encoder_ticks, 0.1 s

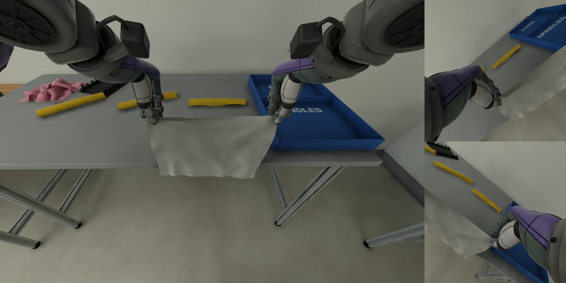R joints 144 56 -89 132 78 -84 71, 454 -136 1046, 0 1 -100, 99 10 0, 0, tips 15 36 125, 22 50 126, 4 50 126, -13 47 122. L joints 142 53 -87 131 77 -86 73, 454 121 1047, 0 0 -100, -99 10 0, 0, tips 15 -36 125, 21 -51 125, 4 -49 127, -12 -47 122. Torso joints 359. Base. Head 0 46. Camera 187 0 1240, 70 0 -72, 0 -100 0
3683,2685,1039,3548,2930,1096,2860,0,15,36,125,22,50,126,4,50,126,-13,47,122,3666,2649,1061,3541,2926,1075,2884,0,15,-36,125,21,-51,125,4,-49,127,-12,-47,122,359,0,0,2048,2048,2570

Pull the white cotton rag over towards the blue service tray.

3649,2680,1020,3531,2885,1121,2854,0,16,49,122,20,43,123,4,45,125,-13,47,122,3633,2646,1040,3526,2881,1100,2878,0,16,-50,121,20,-43,123,4,-44,124,-12,-47,122,359,0,0,2048,2048,2568
